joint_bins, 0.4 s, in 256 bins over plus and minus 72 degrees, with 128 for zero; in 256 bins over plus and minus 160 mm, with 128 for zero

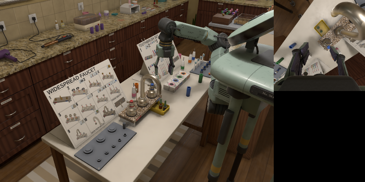R joints 55 120 -52 112 -46 108 105, 536 85 1087, 1 0 -100, 51 86 1, 66. Torso joints 581. Base. Camera -210 918 1664, 64 -55 -54, -65 -76 0

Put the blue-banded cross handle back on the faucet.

133 127 134 133 133 129 131 140 128 128 128 128
